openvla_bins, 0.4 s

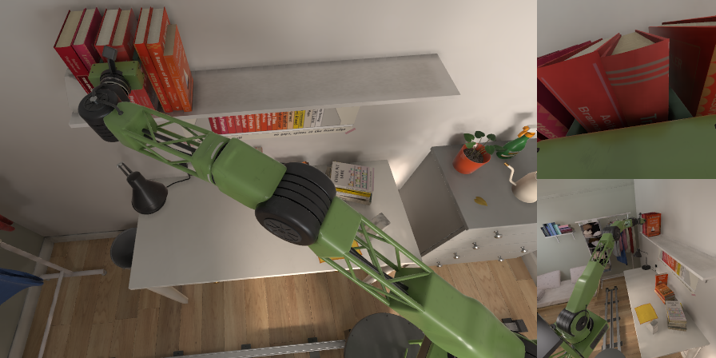R -381 -349 782, -9 -86 50, 100 -9 3, 65. Base. Camera 2093, -2 -50 -87

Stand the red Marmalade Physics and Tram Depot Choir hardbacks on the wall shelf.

128 127 128 128 127 128 197 128 128 128
